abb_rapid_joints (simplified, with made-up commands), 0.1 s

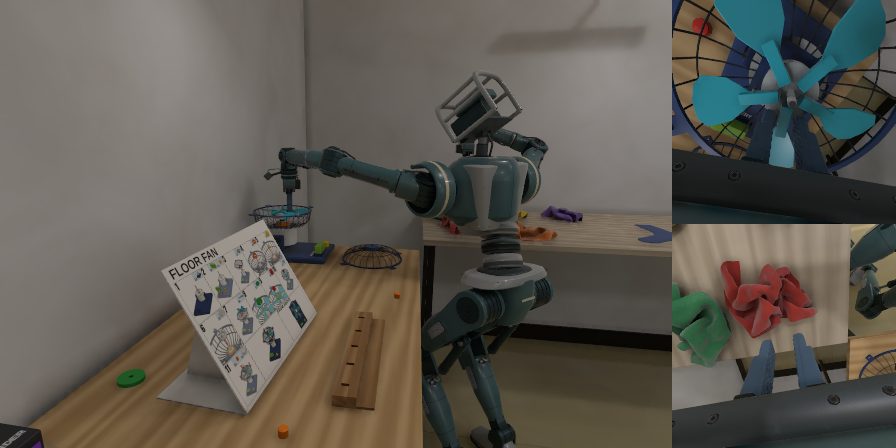R joints 128 63 -95 107 -64 112 -4, 372 -300 321, -1 0 -100, -80 60 1, 22. L joints 113 45 -122 47 -68 89 63, 567 471 195, 1 0 -100, 92 -40 2, 22. Torso joints 299. Base. Camera -916 1101 507, 85 -48 -23, -50 -87 0
T_ROB_R: MoveAbsJ [127.9,62.7,-95.3,106.9,-63.6,111.8,-4.3], v10, fine, tool0;
T_ROB_R: g_MoveTo 21.8;
T_ROB_L: MoveAbsJ [112.9,45.4,-121.8,46.9,-68.0,89.5,63.4], v10, fine, tool0;
T_ROB_L: g_MoveTo 21.8;
Set_torso [298.9];
Set_base [0.0,0.0,0.0];

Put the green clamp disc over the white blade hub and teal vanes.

T_ROB_R: MoveAbsJ [127.9,62.6,-95.3,106.8,-63.5,111.8,-4.3], v10, fine, tool0;
T_ROB_L: MoveAbsJ [116.6,43.8,-123.6,46.1,-65.3,93.0,54.2], v200, fine, tool0;
T_ROB_L: g_MoveTo 61.8;
Set_base [0.1,0.0,0.0];
